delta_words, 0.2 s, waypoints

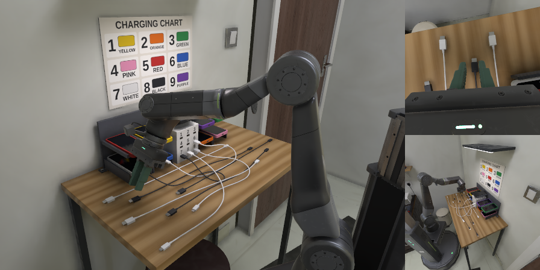R -180 477 711, -37 87 -33, -67 0 74, 23. Camera 1384, 1 41 91, 100 -2 0

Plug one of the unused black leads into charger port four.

R left 2 down 41 away 4
